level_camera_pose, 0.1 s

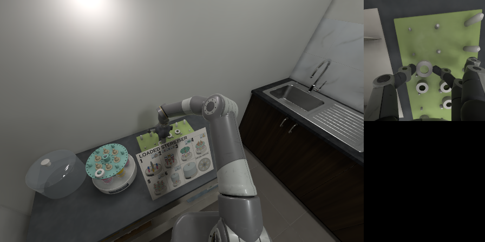R -145 830 627, -16 99 -4, -31 -1 95, 39, tips 0 -32 176, 30 108 170, 0 30 178, -30 110 168. Base. Camera 905, 0 70 71, 100 0 0
R464707407484599496469499595039t500500500i500500500m500500500r500500500 B500500500

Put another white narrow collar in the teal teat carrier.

R457698402484598494466500594024t500505499i500504497m500493498r500493504
